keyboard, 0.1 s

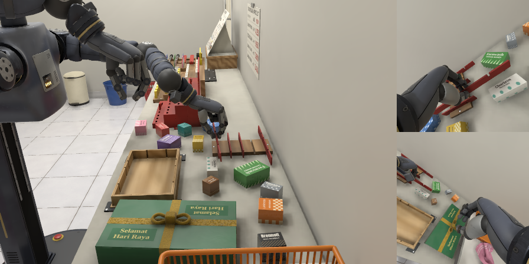R -157 211 740, 0 100 0, 100 0 -2, 14, tips 15 32 125, 24 61 125, 6 61 126, -10 40 67, -21 39 60. L 37 440 1036, 17 99 0, -99 17 1, 1, tips 15 -38 124, 23 -54 126, 6 -54 126, -10 -41 62, -21 -40 56. Base. Camera 535, -2 38 92, 100 4 0

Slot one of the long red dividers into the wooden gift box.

R> x1 L> a20 r1 s13 j1 x1
